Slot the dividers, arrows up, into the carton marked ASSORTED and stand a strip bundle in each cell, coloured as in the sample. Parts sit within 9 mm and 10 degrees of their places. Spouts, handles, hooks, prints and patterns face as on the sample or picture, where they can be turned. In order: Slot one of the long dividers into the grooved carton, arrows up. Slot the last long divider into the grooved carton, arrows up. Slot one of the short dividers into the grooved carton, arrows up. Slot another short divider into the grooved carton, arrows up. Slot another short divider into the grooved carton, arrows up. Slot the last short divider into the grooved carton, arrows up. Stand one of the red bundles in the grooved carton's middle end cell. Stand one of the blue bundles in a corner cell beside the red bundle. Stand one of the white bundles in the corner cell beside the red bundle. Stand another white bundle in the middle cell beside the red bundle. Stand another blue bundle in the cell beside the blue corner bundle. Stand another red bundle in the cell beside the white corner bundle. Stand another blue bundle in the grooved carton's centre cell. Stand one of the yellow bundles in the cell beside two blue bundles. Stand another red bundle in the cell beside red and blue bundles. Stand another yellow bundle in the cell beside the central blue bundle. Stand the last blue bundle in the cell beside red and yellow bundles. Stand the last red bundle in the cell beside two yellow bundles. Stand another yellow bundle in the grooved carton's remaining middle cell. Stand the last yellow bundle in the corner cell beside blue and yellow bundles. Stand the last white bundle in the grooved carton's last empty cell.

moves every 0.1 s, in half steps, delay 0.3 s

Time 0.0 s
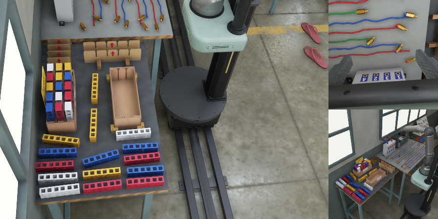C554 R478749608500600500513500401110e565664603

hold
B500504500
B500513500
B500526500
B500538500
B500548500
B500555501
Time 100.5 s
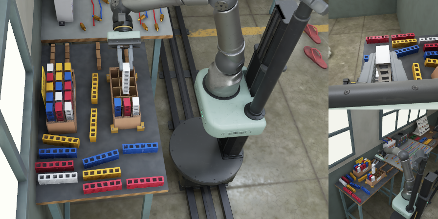C554 R496753468512542410401500487022e569692499

R500556500
R500568500501500498500
R502568501
R500554500
R500542500e474516481
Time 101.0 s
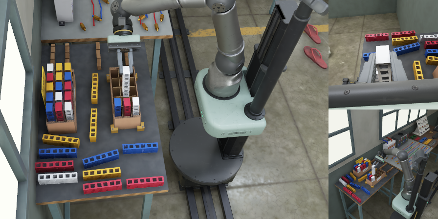C554 R496761468512542410401500487022e564694496

R500546500
R501554498
R500554500
R499552502
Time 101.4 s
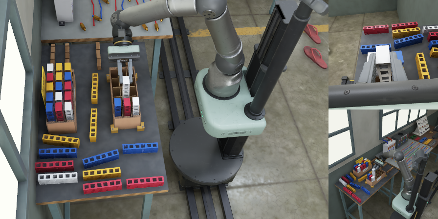C554 R496772468512542410401500487022e558698492

R500542500
R500530500
R500516500
hold
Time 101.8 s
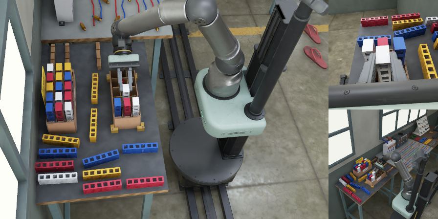C554 R496784468512542410401500487022e551702489

hold
R500500500500498500510
R500500500500498500504
R500496500500500500500
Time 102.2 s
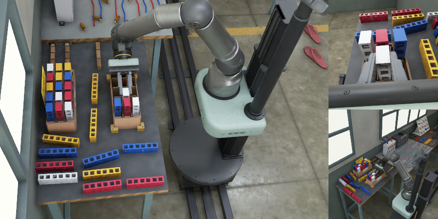C554 R496787468512542410401500487022e550703489

R499474502
R499446504e532478511
R501420502e549470517
R502410499501498502500e558466523
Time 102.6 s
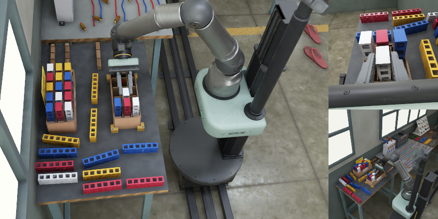C554 R496785468513542410401500486026e551702490

R508426492508492510500
R515454481514486516500
R521480476515482521500
R523494475517478523505
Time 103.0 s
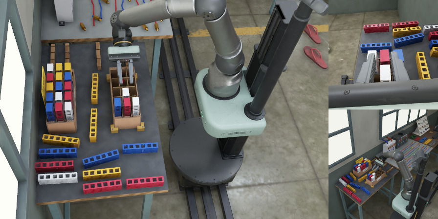C554 R497768467514545412401497483026e563695494

R521500475519478524500
R521500475521478524500
R521500475521478524500
R521500475519480524500
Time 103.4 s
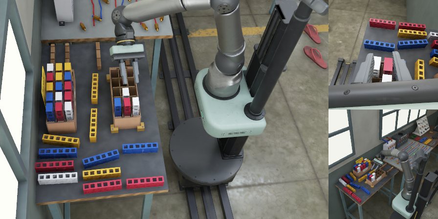C554 R502765462518559421407484467031e572691497

R521502475519480524500
R521504475519478524500
R519508474519478524500
R519514476519480524500
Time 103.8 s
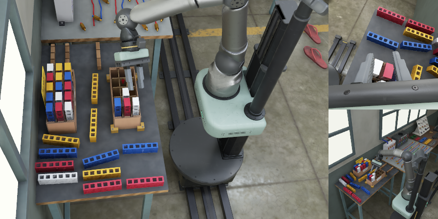C554 R506765456517573434418474450031e580689501

R519520476519480524500
R519524476519478524500
R519526476518478525500
R519526476518480525500
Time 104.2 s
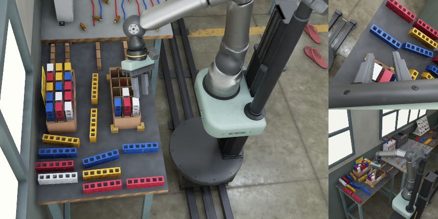C554 R511768451512585448433468433031e585688505

R517526475519480524500
R517528475519480524500
R517528475519478524500
R517528474519478524500
